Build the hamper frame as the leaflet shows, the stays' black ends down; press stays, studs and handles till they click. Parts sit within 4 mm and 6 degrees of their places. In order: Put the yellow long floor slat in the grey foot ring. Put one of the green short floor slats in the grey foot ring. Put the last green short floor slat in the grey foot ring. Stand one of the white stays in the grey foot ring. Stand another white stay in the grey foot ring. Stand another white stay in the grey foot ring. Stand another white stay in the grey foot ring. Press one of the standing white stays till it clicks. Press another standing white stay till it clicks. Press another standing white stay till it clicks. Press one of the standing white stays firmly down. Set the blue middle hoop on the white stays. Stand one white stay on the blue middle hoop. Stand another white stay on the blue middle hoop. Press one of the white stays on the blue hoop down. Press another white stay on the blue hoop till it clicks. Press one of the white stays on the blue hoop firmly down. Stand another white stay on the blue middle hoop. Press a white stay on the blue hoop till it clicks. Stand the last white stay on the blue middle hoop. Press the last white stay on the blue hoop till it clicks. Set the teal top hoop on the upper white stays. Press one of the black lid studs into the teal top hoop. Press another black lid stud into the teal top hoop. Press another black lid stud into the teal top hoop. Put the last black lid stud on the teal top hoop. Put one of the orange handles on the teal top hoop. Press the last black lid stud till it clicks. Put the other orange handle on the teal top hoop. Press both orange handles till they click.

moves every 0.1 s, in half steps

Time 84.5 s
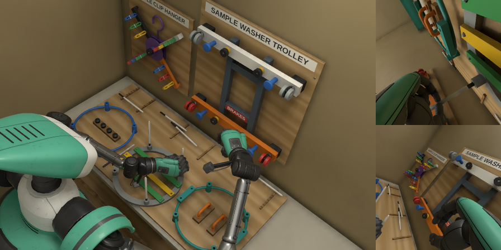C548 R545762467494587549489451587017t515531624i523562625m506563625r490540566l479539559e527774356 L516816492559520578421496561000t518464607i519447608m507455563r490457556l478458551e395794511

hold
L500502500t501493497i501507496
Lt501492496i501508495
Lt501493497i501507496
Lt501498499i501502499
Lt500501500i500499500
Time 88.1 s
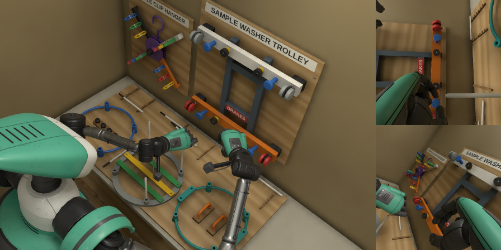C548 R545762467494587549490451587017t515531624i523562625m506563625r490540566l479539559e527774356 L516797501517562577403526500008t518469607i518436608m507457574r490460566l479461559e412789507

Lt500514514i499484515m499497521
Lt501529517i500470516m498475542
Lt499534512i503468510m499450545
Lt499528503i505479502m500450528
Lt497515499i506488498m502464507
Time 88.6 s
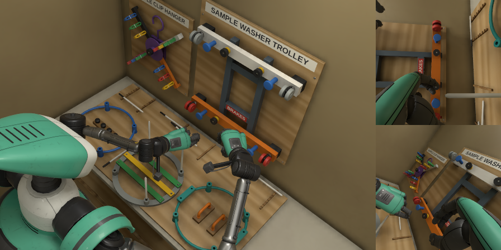C548 R545762467494587549489451587017t515531624i523562625m506563625r490540566l479539559e527774356 L516797501517562577403526501090t517508624i520398625m505408626r490460566l479461559e412789507

Lt498507499i504495499m502480500
hold
hold
Lt500493501i500509501m500507499
Lt500488501i500512501m500512499
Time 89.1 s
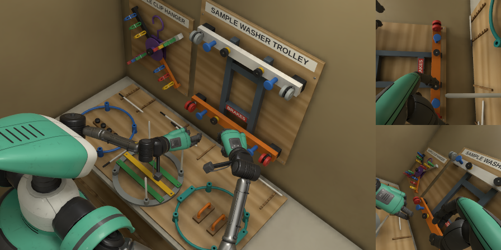C548 R545762467494587549489451587017t515531624i523562625m506563625r490540566l479539559e527774356 L516797501517562577403526501095t515509623i523400626m506398625r490460566l479461559e412789507

Lt500486501i500512500m500511499
Li500511500m500511500
Lt500494501i500512500m500513501
Li500512500m500512500
Lt499499498i500512500m500512500
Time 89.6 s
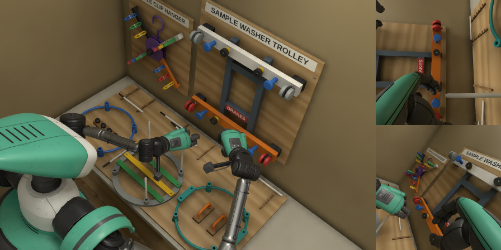C548 R545762467494587549489451587017t515531624i523562625m506563625r490540566l479539559e527774356 L516797501517562577403526501062t515496625i523420625m506418625r490460566l479461559e412789507

Lt499493499i500512500m500512500
Lt500490500i500512500m500512500
Lt500489500i500512500m500512500
Lt500489500i500505500m500505500
Lt500489500i500504500m500505500
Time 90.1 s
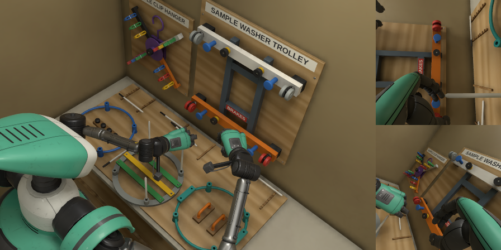C548 R545762467494587549489451587017t515531624i523562625m506563625r490540566l479539559e527774356 L516797501517562577403526501032t515481625i523435625m506433625r490460566l479461559e412789507

Lt500489500m500504500
Lt500497500m500501500
Lt501493499i500505499m500505499r500500499l500500499
Lt500496500i500501500m500501500r500500501l500500501
Lt500494499i500502499m500502499r500499500l500501500
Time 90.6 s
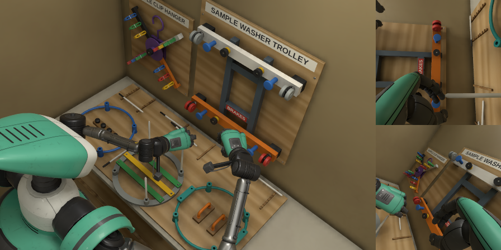C548 R545762467494587549489451587017t515531624i523562625m506563625r490540566l479539559e527774356 L516797501517562577403526501018t515471624i523439625m506438625r490460566l479461560e412789507

Lt501488497i499504499m500505498r500499498l500500498
L499492508494496499500t500499500i500499500m500499500r500500499l501500500
L499478524486488498500m500498501r500501501l500500501e507486505
L500468536473480498500i501496501
L501470540462470497500r500500501
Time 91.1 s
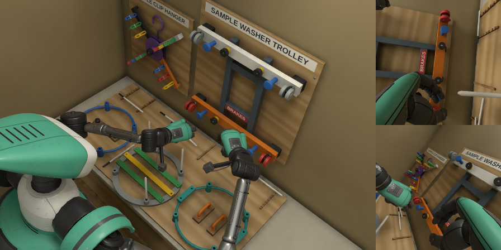C548 R545762467494587549489451587017t515531624i523562625m506563625r490540566l479539559e527774356 L516793506509573568404526486016t515469624i524438625m506438625r490460566l478461560e414787507

L502484534455464497500
L504500528452462497500
L505516519452462497500
L507534515455462497500
L507556512456460499500
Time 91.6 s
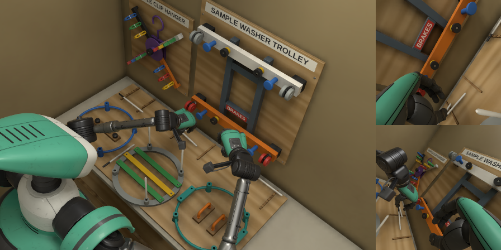C548 R545762467494587549489451587017t515531624i523562625m506563625r490540566l479539559e527774356 L517798511493595530418512444017t515469624i524437625m506438625r490460566l478461560e422787501

L509580511456460499500
L513598513462462497500
L515612519473468498500
L516614533489480499500
L516604553506494498500
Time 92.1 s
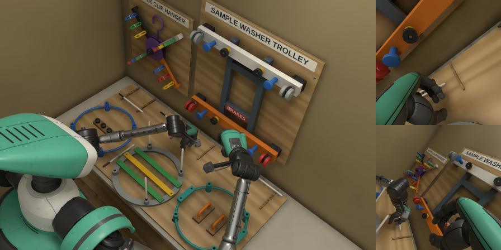C548 R545762467494587549490451587017t515531624i523562625m506563625r490540566l479539559e527774356 L520826517490599503436495423017t515469624i524437625m506438625r490460566l478461560e425794493

L513576579524508499500e493500508
L511538601540520499500e487490523
L505514600542524498500e483492524
L500514574530518497500e484498518
L497512545519510498500
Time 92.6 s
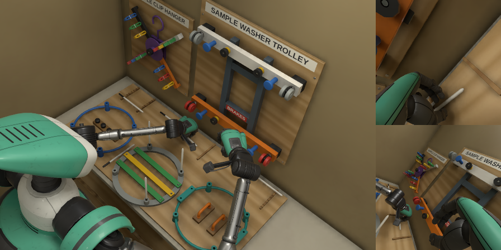C548 R545762467494587549489451587017t515531624i523562625m506563625r490540566l479539559e527774356 L522836540493595531426515434017t515469624i524437625m506438625r490460566l478461560e423792497

L498506520
hold
hold
hold
L499514506500502500500
L499526511
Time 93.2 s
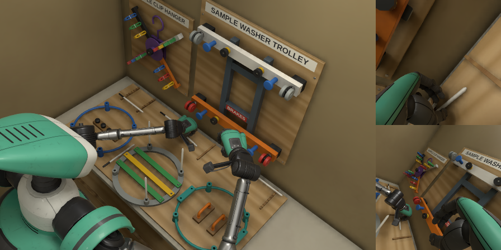C548 R545762467494587549489451587017t515531624i523562625m506563625r490540566l479539559e527774356 L522838542493594533425517436017t515469624i524437625m506438625r490460566l478461560e422793497

L498520507
hold
hold
hold
hold
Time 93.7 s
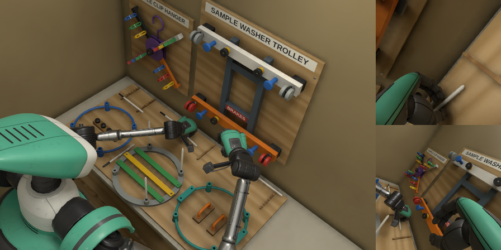C548 R545762467494587549489451587017t515531624i523562625m506563625r490540566l479539559e527774356 L522840542493594533425517436017t515469624i524437625m506438625r490460566l478461560e422793497

hold
hold
hold
Lt501501501
Lt501496500i500505500m500504500
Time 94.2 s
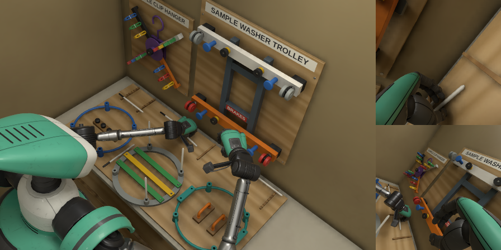C548 R545762467494587549489451587017t515531624i523562625m506563625r490540566l479539559e527774356 L522840542493594533425517436017t515469624i524437625m506438625r490460566l478461560e422793497

hold
Lt500495500i500506500m500505500
Lt500495500i500506500m500505500
Lt501495500i500506500m500505500
Lt501495500i500506500m500505500
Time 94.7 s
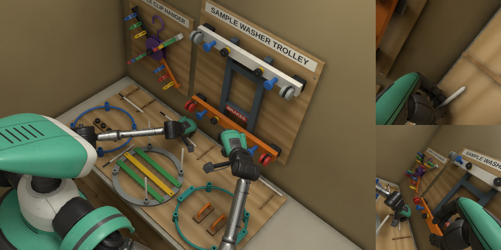C548 R545762467494587549489451587017t515531624i523562625m506563625r490540566l479539559e527774356 L522840542493594533425517436005t514465625i524445626m506445625r490460566l478461560e422793497

Lt501498499i499502499m500501500
Lt502490497i498506497m500503498r500500499l501500499
Lt502482493i497509496m499506496r500500497l501500497
Lt503477491i497511495m499509495
Lr500500497l501500497
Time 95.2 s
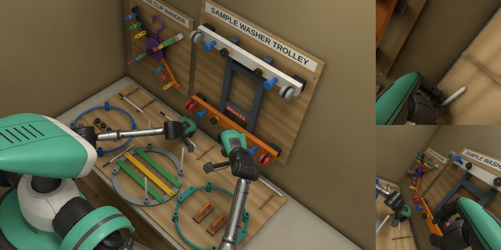C548 R545762467494587549489451587017t515531624i523562625m506563625r490540566l479539559e527774356 L522840542493594533425517436002t514463624i524446626m506446625r490460564l479461558e422793497

Li498512496r500500497l501499497
L498502501499500498500r500500497
Li497512495r500500497l500500498
Lr500500497l500500498
hold
